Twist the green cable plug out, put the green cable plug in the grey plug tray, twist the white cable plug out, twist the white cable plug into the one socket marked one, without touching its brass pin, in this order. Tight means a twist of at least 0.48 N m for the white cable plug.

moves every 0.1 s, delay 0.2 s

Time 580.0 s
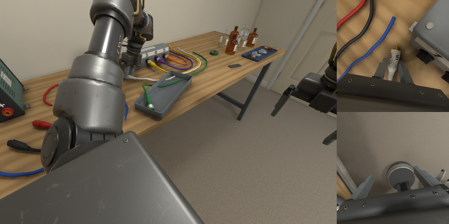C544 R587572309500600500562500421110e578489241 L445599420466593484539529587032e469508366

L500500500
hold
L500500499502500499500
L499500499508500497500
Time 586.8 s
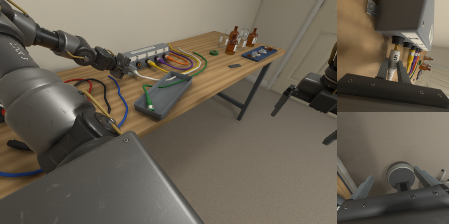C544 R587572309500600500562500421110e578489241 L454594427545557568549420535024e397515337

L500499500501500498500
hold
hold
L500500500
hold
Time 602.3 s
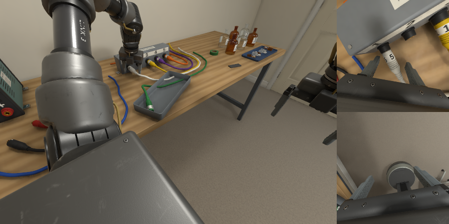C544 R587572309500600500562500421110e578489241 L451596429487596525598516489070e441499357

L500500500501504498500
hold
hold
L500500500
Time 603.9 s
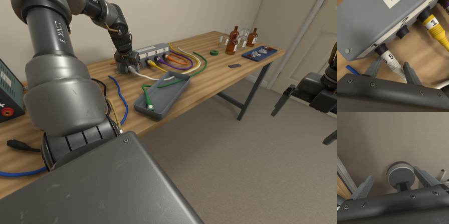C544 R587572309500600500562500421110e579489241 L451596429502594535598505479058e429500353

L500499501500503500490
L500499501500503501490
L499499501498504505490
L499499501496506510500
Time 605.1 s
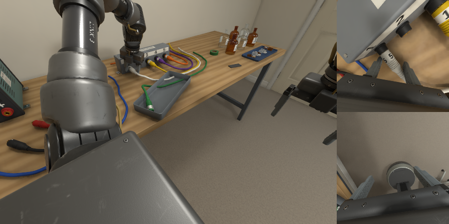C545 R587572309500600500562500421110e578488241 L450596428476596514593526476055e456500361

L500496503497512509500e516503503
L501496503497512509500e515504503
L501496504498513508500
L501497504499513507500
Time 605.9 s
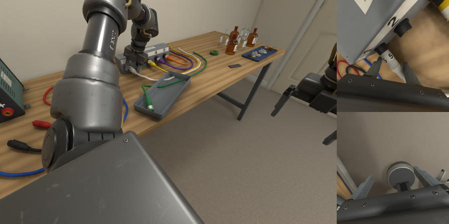C545 R587572309500600500562500421110e579489241 L450596428463593504589536472055e466506365

L502497504500513504500
L502497504500513505500e504498499
L502497504499513506500e506500500
L502496504499514506500e507500500
L502496504499514506500e508499500
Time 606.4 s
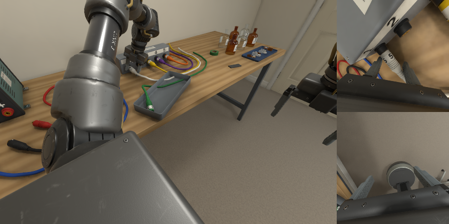C545 R587572309500600500562500421110e579489241 L450596428462592503588538472055e467507366

L502496504499514506500e507498499
L502496504499514506500e506498499
L502497505499514505500e506499499
L502497504499514505500e505498499
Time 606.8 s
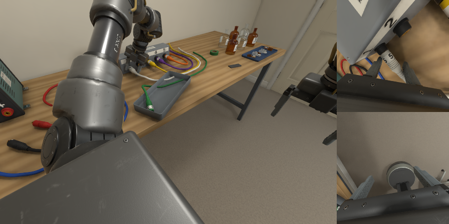C545 R587572309500600500562500421110e579489241 L450596428458591500587540471055e469510367

L502497505499514504500
hold
hold
hold
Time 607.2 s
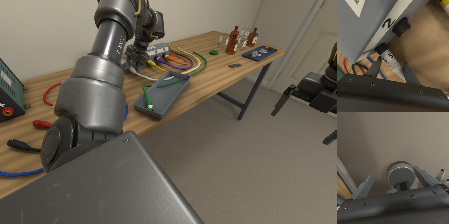C545 R587572309500600500562500421110e578489241 L449596428455589499585542470056e471511368

hold
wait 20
L501498502500506501512
L500499500500501500500
L500500499500502500500
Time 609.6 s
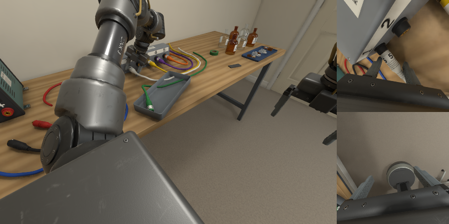C544 R587572309500600500562500421110e578489241 L449596428455589499585543471055e471512368

L501498499500503500500
L507487500501503498500
L513475500503502495500
L514466495506501493500
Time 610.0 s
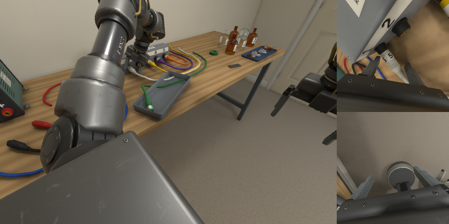C545 R587572309500600500562500421110e578489241 L450594428456590500586542470068e471510367

L512463489508500491500
L510463483508500490500
L508464480508500489500
L508465479508500489500
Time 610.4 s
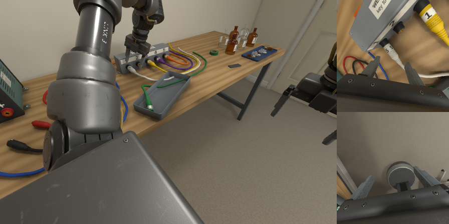C544 R587572309500600500562500421110e578489242 L456579424467594510590534474068e460496358

L507469479507500490500
L504480486504500494500
hold
hold
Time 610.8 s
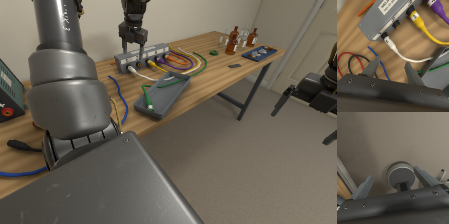C544 R587572309500600500562500421110e579489242 L459566416480596520594524476068e444487347

hold
hold
hold
L500498499
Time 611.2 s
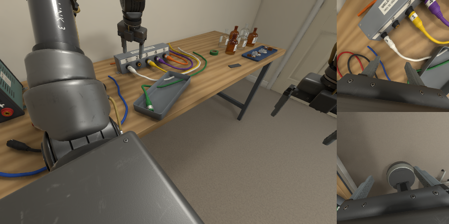C545 R587572309500600500562500421110e578489241 L458566416480596519594524476068e444487347

L501499499
hold
hold
hold
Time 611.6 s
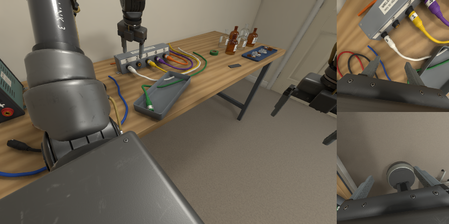C545 R587572309500600500562500421110e578489241 L459566415480596519594524476068e444486347

hold
hold
hold
hold
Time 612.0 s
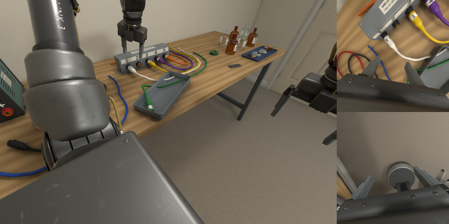C545 R587572309500600500562500421110e578489241 L459566415480596519594524476068e444486347

hold
hold
hold
hold
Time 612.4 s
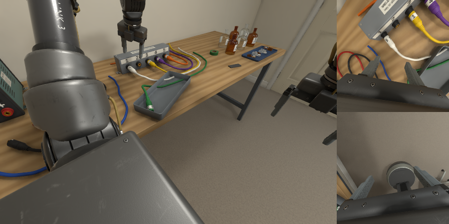C545 R587572309500600500562500421110e578489241 L459566416480596519594524476068e444486347

done
